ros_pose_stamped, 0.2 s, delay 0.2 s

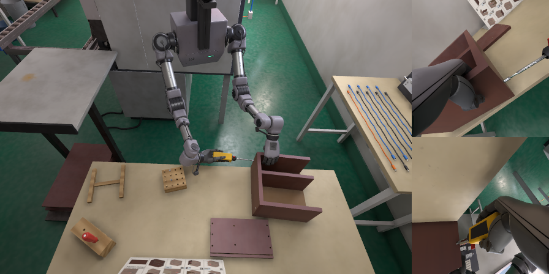R 616 -29 842, 36 93 3, -57 25 -78, 32, tips -4 24 121, 22 67 124, 5 75 125, -14 80 122, -32 67 109. L 695 183 868, 2 1 -100, -92 39 -1, 11, tips 9 -35 123, 22 -61 125, 5 -61 126, -12 -62 122, -31 -62 110. Base. Camera 1161 -343 1855, -57 21 -79, 30 95 3
right_pose: {position: {x: 0.6159, y: -0.0285, z: 0.8422}, orientation: {x: -0.604, y: 0.345, z: 0.111, w: 0.710}}
right_gripper: {position: 0.0319}
right_thumb: {thumb_x: -0.0039, thumb_y: 0.0239, thumb_z: 0.1209}
right_index: {index_x: 0.0223, index_y: 0.0666, index_z: 0.1241}
right_middle: {middle_x: 0.0050, middle_y: 0.0750, middle_z: 0.1249}
right_ring: {ring_x: -0.0137, ring_y: 0.0799, ring_z: 0.1219}
right_little: {little_x: -0.0323, little_y: 0.0671, little_z: 0.1090}
left_pose: {position: {x: 0.6949, y: 0.1831, z: 0.8684}, orientation: {x: -0.552, y: 0.834, z: -0.001, w: 0.012}}
left_gripper: {position: 0.0108}
left_thumb: {thumb_x: 0.0093, thumb_y: -0.0353, thumb_z: 0.1228}
left_index: {index_x: 0.0217, index_y: -0.0607, index_z: 0.1250}
left_middle: {middle_x: 0.0050, middle_y: -0.0614, middle_z: 0.1255}
left_ring: {ring_x: -0.0121, ring_y: -0.0620, ring_z: 0.1221}
left_little: {little_x: -0.0312, little_y: -0.0620, little_z: 0.1099}
base: {forward: 0.0000, left: 0.0000, turn_left: 0.000}

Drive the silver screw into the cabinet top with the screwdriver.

right_pose: {position: {x: 0.6167, y: -0.0174, z: 0.8459}, orientation: {x: -0.593, y: 0.350, z: 0.118, w: 0.715}}
right_gripper: {position: 0.0168}
right_thumb: {thumb_x: 0.0220, thumb_y: 0.0781, thumb_z: 0.0913}
right_index: {index_x: 0.0197, index_y: 0.0395, index_z: 0.1128}
right_middle: {middle_x: 0.0050, middle_y: 0.0531, middle_z: 0.1182}
right_ring: {ring_x: -0.0126, ring_y: 0.0698, ring_z: 0.1207}
right_little: {little_x: -0.0325, little_y: 0.0669, little_z: 0.1090}
left_pose: {position: {x: 0.6862, y: 0.1753, z: 0.8568}, orientation: {x: -0.551, y: 0.835, z: -0.001, w: 0.000}}
left_gripper: {position: 0.0000}
left_thumb: {thumb_x: 0.0247, thumb_y: -0.0865, thumb_z: 0.0855}
left_index: {index_x: 0.0196, index_y: -0.0303, index_z: 0.1089}
left_middle: {middle_x: 0.0050, middle_y: -0.0425, middle_z: 0.1169}
left_ring: {ring_x: -0.0110, ring_y: -0.0523, ring_z: 0.1186}
left_little: {little_x: -0.0309, little_y: -0.0557, little_z: 0.1086}
